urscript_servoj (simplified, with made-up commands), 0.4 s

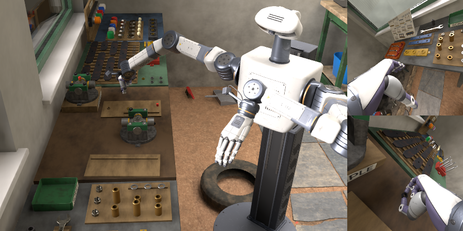R joints 55 99 -113 53 88 -42 92, 91 -904 22, 0 0 -100, -53 -85 0, 5, tips 18 32 106, 18 60 108, 7 44 63, -10 41 57, -22 42 51. L joints 101 35 -80 123 69 -97 85, 476 73 300, 0 0 -100, -100 0 0, 96, tips 15 12 123, 21 -106 124, 4 -106 125, -13 -107 122, -28 -104 102. Torso joints 686. Base. Camera 1380 623 1085, -64 -56 -52, -66 75 1
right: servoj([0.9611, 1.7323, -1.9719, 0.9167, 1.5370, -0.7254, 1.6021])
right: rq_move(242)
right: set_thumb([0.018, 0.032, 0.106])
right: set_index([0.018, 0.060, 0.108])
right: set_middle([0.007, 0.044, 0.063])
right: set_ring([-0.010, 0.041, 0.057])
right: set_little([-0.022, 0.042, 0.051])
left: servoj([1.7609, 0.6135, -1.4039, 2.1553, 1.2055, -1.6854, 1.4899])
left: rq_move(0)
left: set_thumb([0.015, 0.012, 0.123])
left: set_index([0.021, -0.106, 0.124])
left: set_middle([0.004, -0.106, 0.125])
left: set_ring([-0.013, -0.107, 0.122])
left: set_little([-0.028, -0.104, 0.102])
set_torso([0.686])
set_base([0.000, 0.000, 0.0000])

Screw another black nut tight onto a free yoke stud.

right: servoj([0.9741, 1.9081, -1.9299, 1.2018, 1.3048, -0.5135, 1.4698])
right: rq_move(255)
right: set_thumb([0.018, 0.039, 0.103])
right: set_index([0.019, 0.052, 0.104])
right: set_middle([0.007, 0.045, 0.062])
right: set_ring([-0.011, 0.042, 0.056])
right: set_little([-0.022, 0.042, 0.050])
left: servoj([1.7622, 0.6138, -1.4026, 2.1550, 1.2073, -1.6862, 1.4892])
set_torso([0.685])
set_base([0.000, 0.000, -0.0002])
